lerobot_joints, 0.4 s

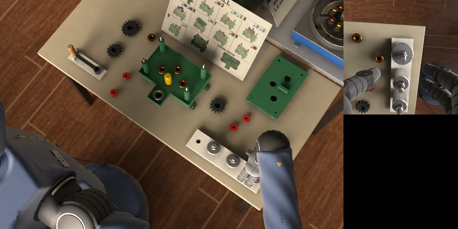R joints 121 80 -129 124 -80 0 -47, 525 -528 950, 0 1 -100, -100 0 0, 74, tips 0 -49 177, 15 48 178, -15 48 178. Torso joints 737. Base. Camera 196 -504 2509, 19 20 -96, 59 -81 -5
{"j1.pos": 120.6, "j2.pos": 79.9, "j3.pos": -128.7, "j4.pos": 124.5, "j5.pos": -79.9, "j6.pos": -0.3, "j7.pos": -47.2, "grip.pos": 49, "thumb_x.pos": 0.0, "thumb_y.pos": -49.2, "thumb_z.pos": 176.5, "index_x.pos": 15.2, "index_y.pos": 47.8, "index_z.pos": 177.9, "middle_x.pos": -15.2, "middle_y.pos": 47.5, "middle_z.pos": 177.7, "t1.pos": 736.5, "forward.pos": 0.0, "left.pos": 0.0, "turn_left.pos": 0.0}

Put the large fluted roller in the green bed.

{"j1.pos": 117.2, "j2.pos": 81.5, "j3.pos": -127.8, "j4.pos": 123.0, "j5.pos": -78.8, "j6.pos": -2.8, "j7.pos": -50.0, "grip.pos": 49, "thumb_x.pos": 0.0, "thumb_y.pos": -49.4, "thumb_z.pos": 176.5, "index_x.pos": 15.2, "index_y.pos": 47.9, "index_z.pos": 177.8, "middle_x.pos": -15.2, "middle_y.pos": 48.4, "middle_z.pos": 177.6, "t1.pos": 745.5, "forward.pos": 0.0, "left.pos": 0.0, "turn_left.pos": 0.0}
